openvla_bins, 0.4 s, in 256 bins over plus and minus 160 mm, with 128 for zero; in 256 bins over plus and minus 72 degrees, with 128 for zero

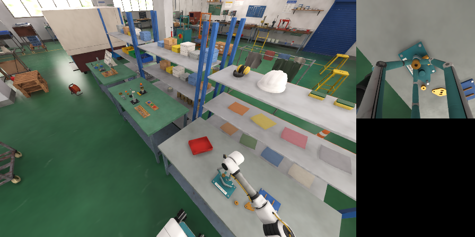R 371 464 971, 0 71 71, 95 21 -22, 22, tips 0 -17 198, 16 10 199, -15 8 199. Base. Camera 1986, 0 -71 -71

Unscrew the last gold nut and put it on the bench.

128 127 128 128 68 68 11 128 129 128 126 126 127 130 128 127 128 128 128
